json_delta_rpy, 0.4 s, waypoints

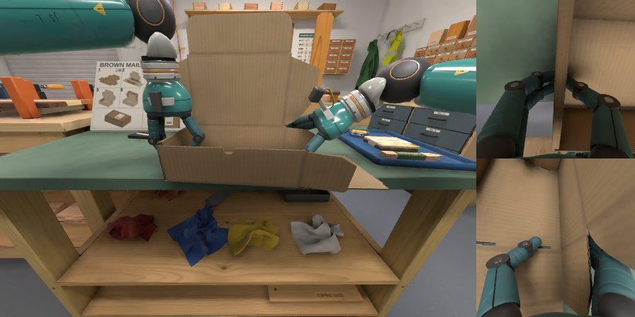R 569 -112 878, 28 73 -62, 94 -7 35, 46, tips 0 -31 144, 12 31 146, -12 32 147. L 520 132 877, 8 -1 -100, -10 -100 0, 13, tips 0 23 143, 12 -7 145, -12 -7 145. Base. Head 0 24. Camera 195 1 1012, 91 0 -41, 0 -100 0

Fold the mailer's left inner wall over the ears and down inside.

{"right": {"position": {"x": -1.0, "y": -1.2, "z": -16.1}, "rotation": {"roll": -1.0, "pitch": -0.3, "yaw": -0.1}, "grip": 0.46, "thumb": {"thumb_x": 0.0, "thumb_y": -15.0, "thumb_z": 3.0}, "index": {"index_x": 0.0, "index_y": -5.0, "index_z": 0.0}, "middle": {"middle_x": 0.0, "middle_y": 0.2, "middle_z": -0.3}}, "left": {"position": {"x": 2.1, "y": 2.7, "z": -0.4}, "rotation": {"roll": -0.1, "pitch": 0.0, "yaw": -0.1}, "grip": 0.00, "thumb": {"thumb_x": 0.0, "thumb_y": -18.8, "thumb_z": -6.0}, "index": {"index_x": 0.0, "index_y": 19.6, "index_z": -8.4}, "middle": {"middle_x": 0.0, "middle_y": 20.2, "middle_z": -8.3}}, "base": {"forward": -0.1, "left": -0.1, "turn_left": 0.0}, "head": {"pan": 0.0, "tilt": -0.1}}
